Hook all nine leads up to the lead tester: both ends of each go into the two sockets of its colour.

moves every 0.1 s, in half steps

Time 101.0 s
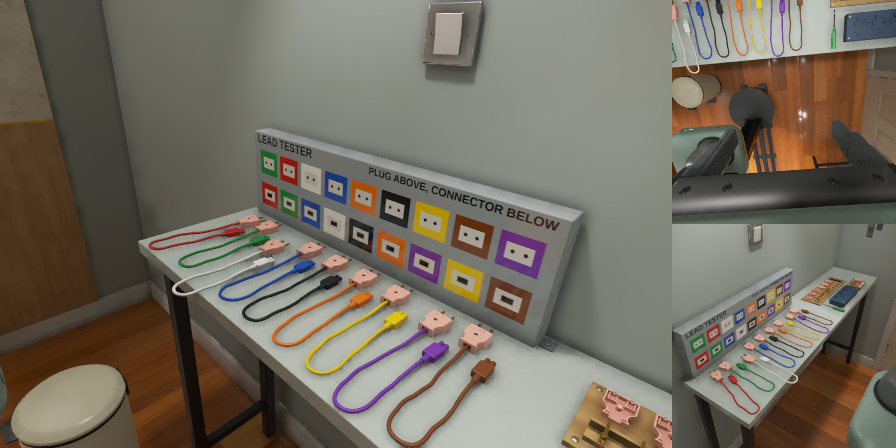C525 R489485316500600500572500430110e401444328

hold
R491518521502502498500
R479546556505504495460
R469562579505504493460
R466564585505504493460
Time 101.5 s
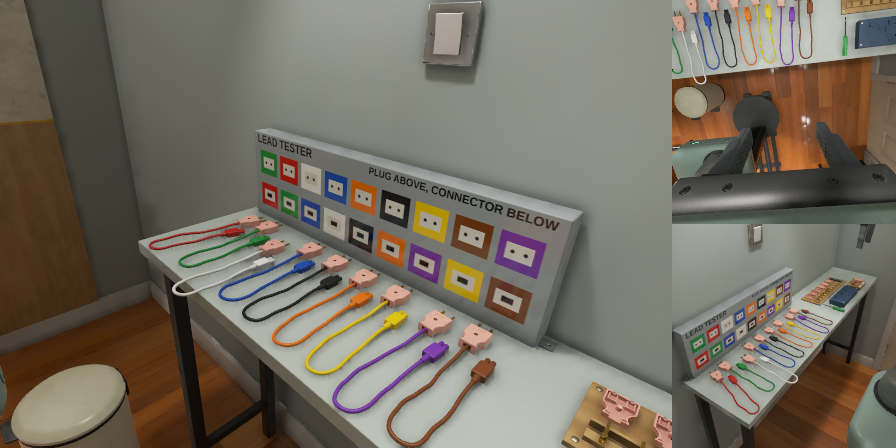C525 R484496328504600503570499428065e393443324

R468564585507504493461
R468564583507504491500
R468564583507506491500
R468564583507506493500
R470566583507504493500
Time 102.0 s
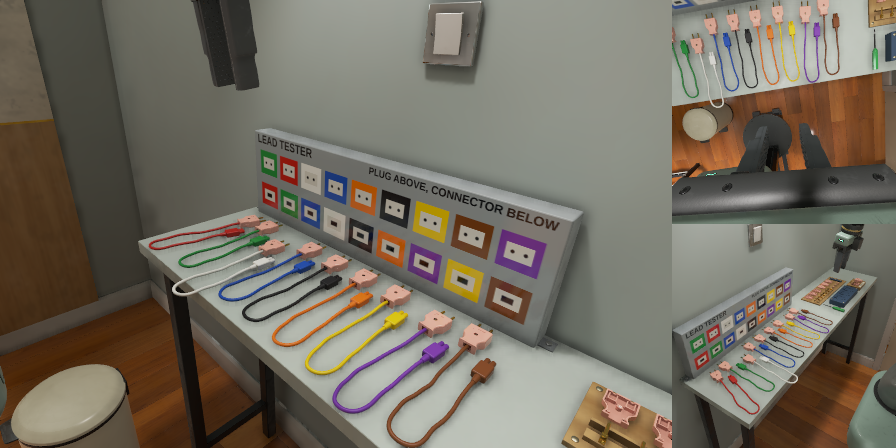C525 R476514352512599508566498425035e384442317

R470566583507504493500
R468564583507504493500
R468564583507504493500
R468564581507504491500
R468564581507504491500
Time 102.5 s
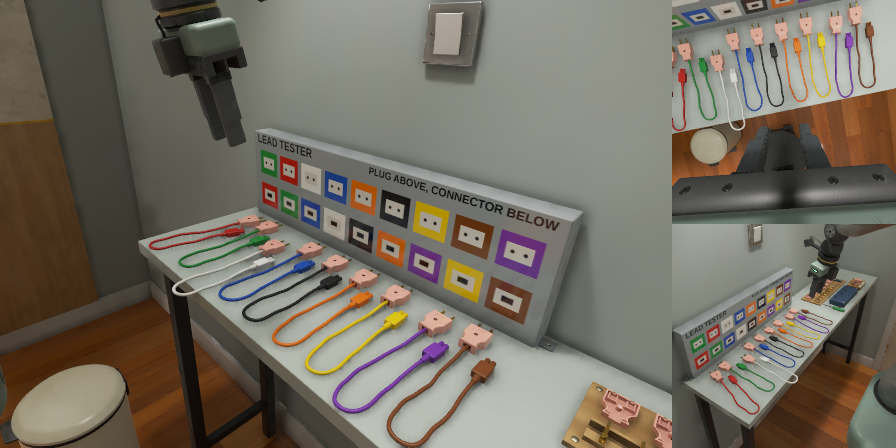C525 R467532374520597513563497422035e384442319

R468564583507506493500
R468564583507506493500
R468564583507504493500
R468564581507504493500
R470564583507504493500
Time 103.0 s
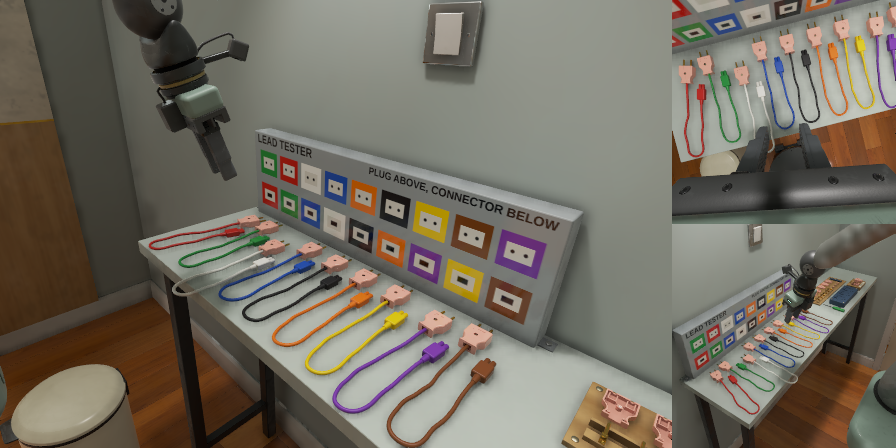C525 R458550397528594518559498419035e390443331

R470564583507504491500
R468564583507504491500
R466564583507504493500
R468564581507506493500
R468564581509506491500
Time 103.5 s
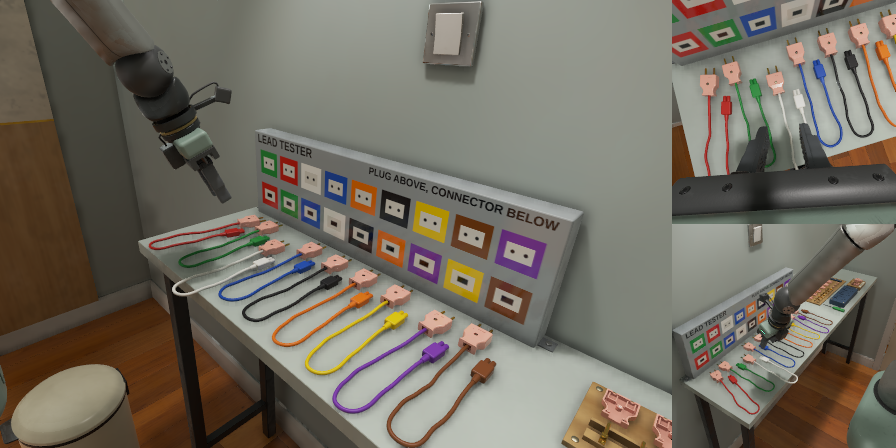C525 R449569420536591522555498416035e395448354

R468564583509504491500
R468564583507504493500
R470564583507506493500
R470562581507506491500
R480564572505504493500
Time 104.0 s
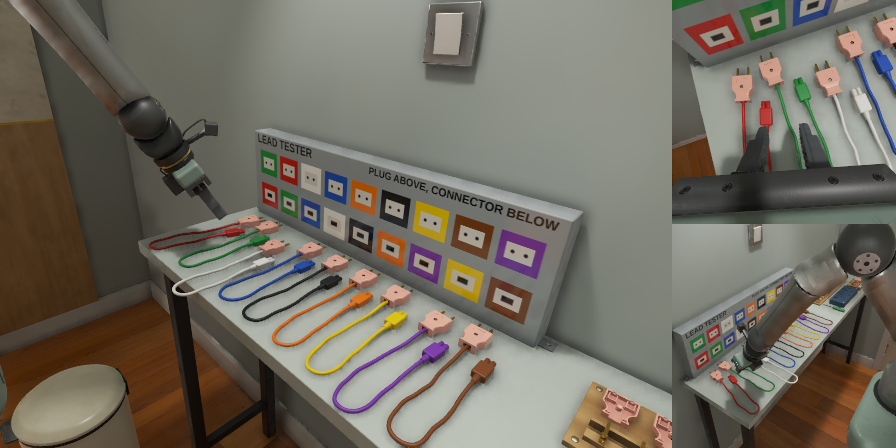C525 R441585441543587525551499414035e381463383

R495564560505504495500
R504548537
R500520514
hold
hold
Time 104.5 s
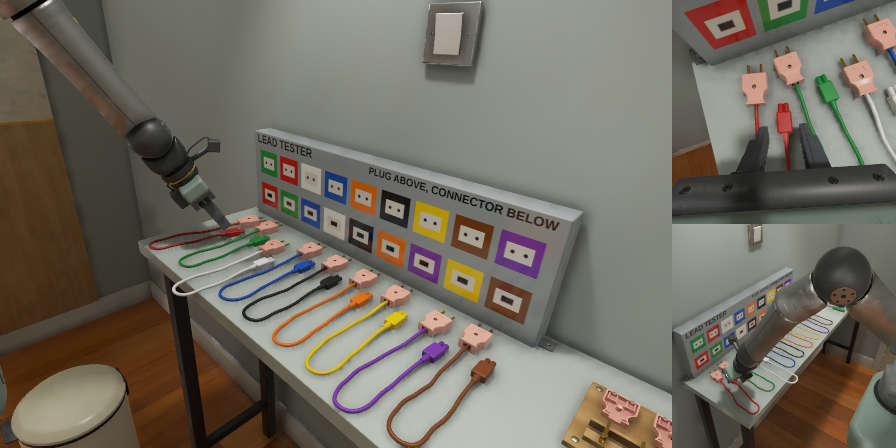C525 R441595450546585526550500413035e376473394

R502502500
R512516503
R519528508500498500500
R519530510
R515524508
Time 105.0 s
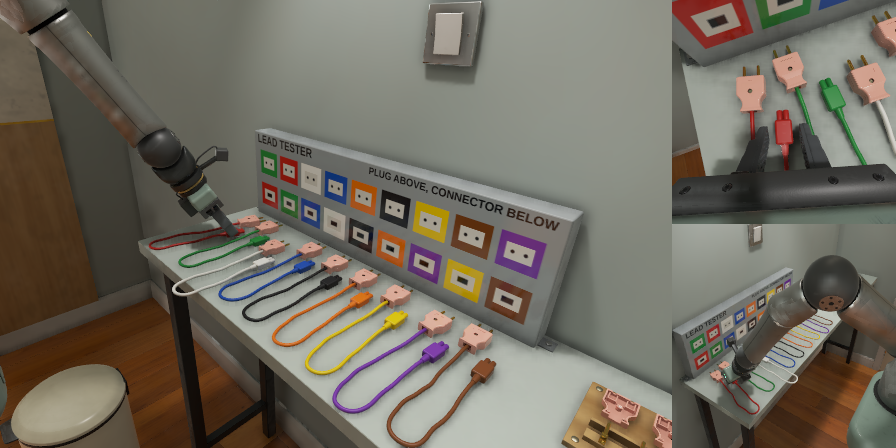C525 R444600451546585527551500414035e378477398

R507514505
hold
hold
R500500498500500500465
hold
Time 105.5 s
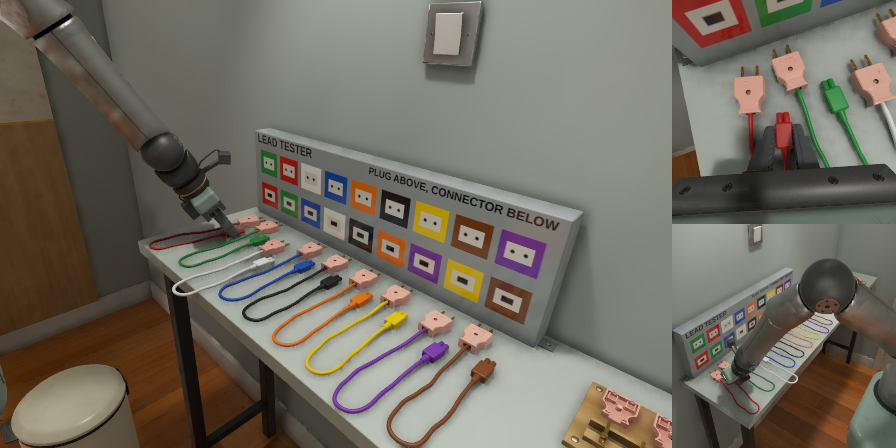C525 R445601452546585527551500414020e378479399

hold
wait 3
R495498507500486500500
R488498513500472500500
R486498515500466500500
R484500516500464500500
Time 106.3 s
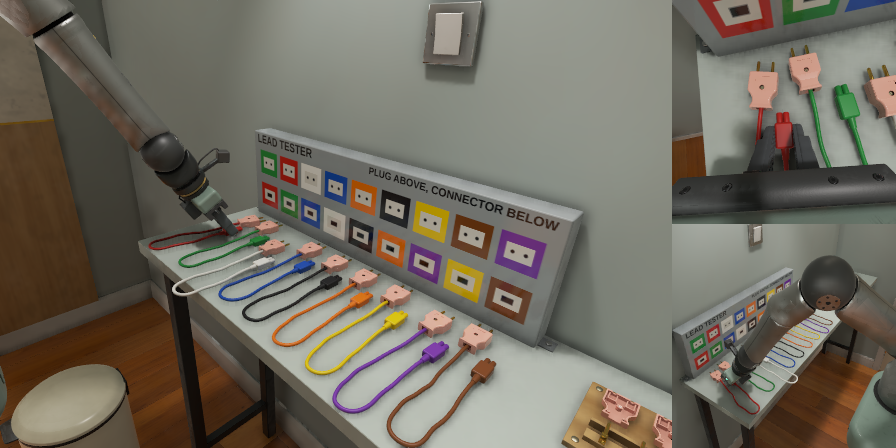C525 R443601454541585534565500424020e380478398

R484500514500462500500
R484498514500464500500
R490486517500470500500
R500472520500480502500
R521456529500500502500
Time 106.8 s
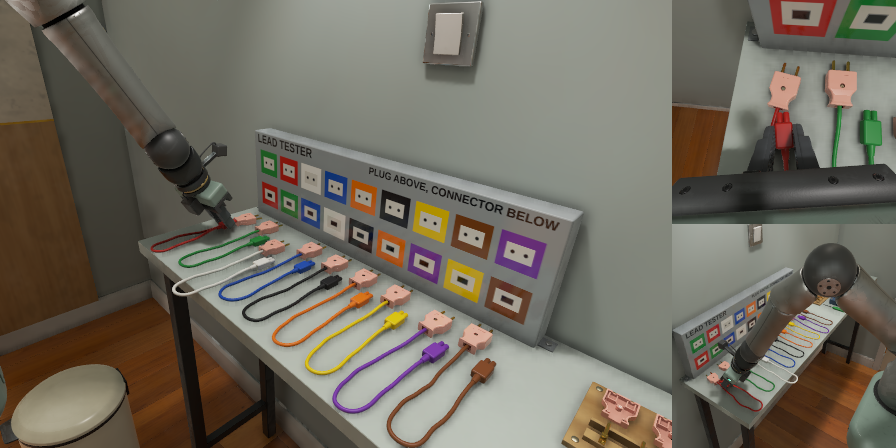C525 R440598459529585544584500446020e388474394

R542448537502518500500
R555456545502524500500
R559472549500524500500
R551486544500516500500
R534494534500508500500
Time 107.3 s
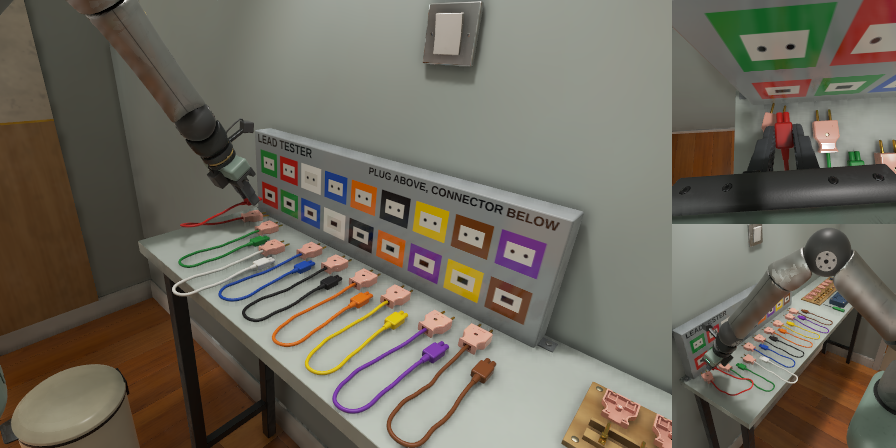C525 R453588470536585539573500432020e407473390

R520496518
hold
hold
hold
R502500502
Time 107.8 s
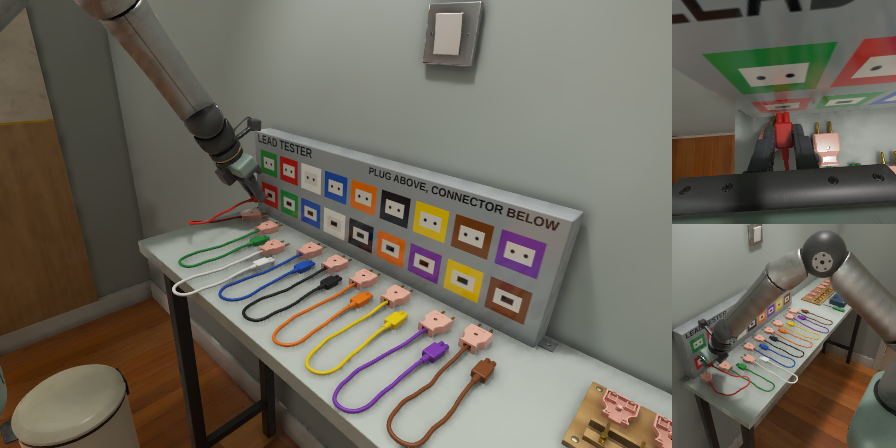C525 R456588473537585538572500431020e409475391

R504500504
R507500509
R511500511
R516502514
R520502518502502498500
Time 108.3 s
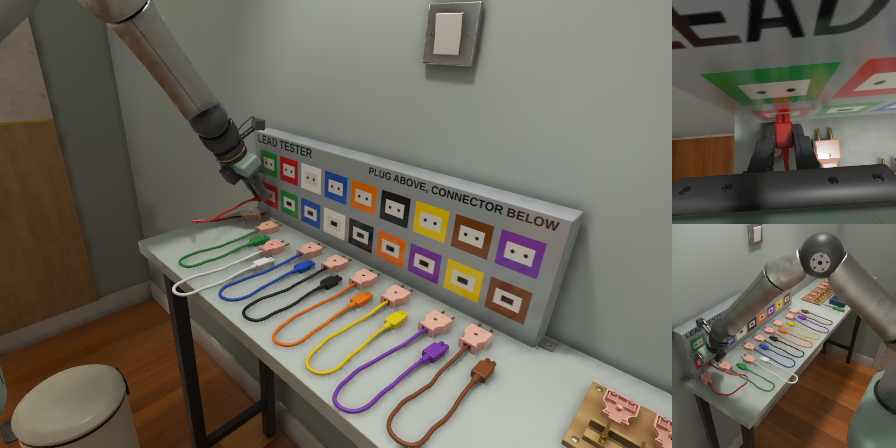C525 R458588474537585538572500431020e412477391

R524504521
R528506521504500496500
R524506519
R520506516
R509502507502500498500
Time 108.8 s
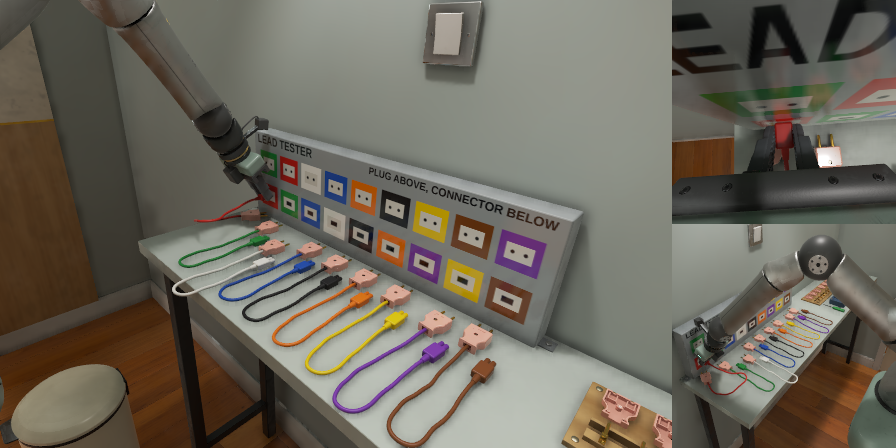C525 R460588476537585538572500430020e413478392

R498500500500500500500
R496500498
R496500498
hold
hold
R496500498500500500512
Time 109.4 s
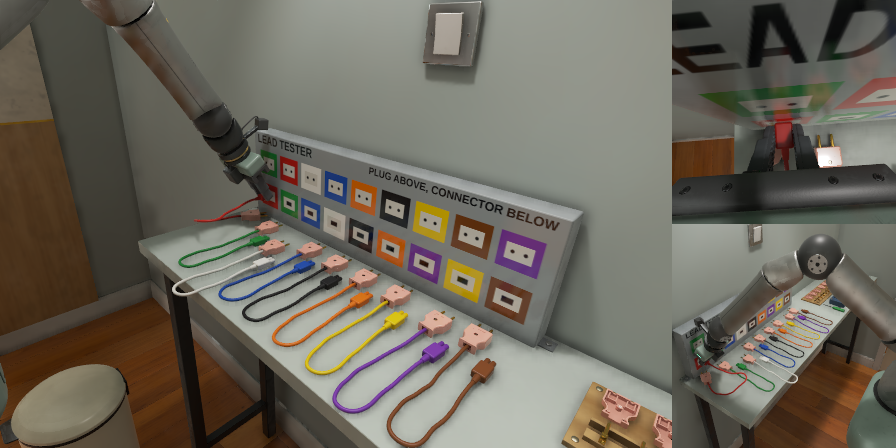C525 R460588476537585538572500430020e412477392

hold
hold
hold
R495486493
R484462482
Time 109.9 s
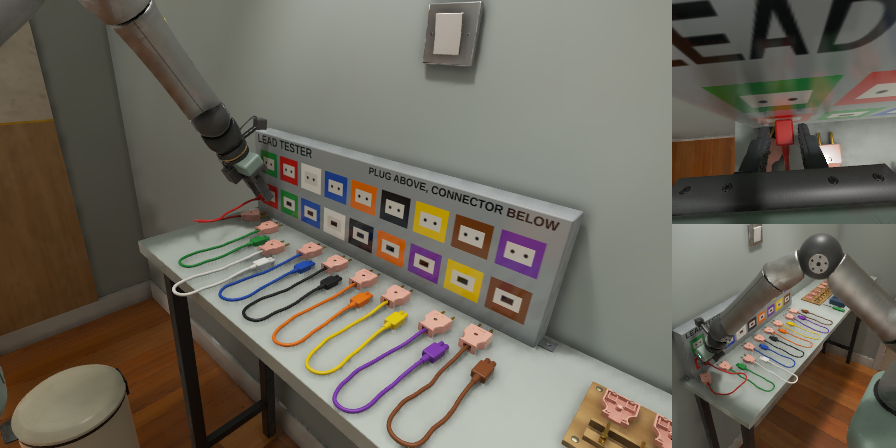C525 R459587475537585538572500430032e411476391

R481460459
R486486434
R494512417500502500503
R498524411
R500528409
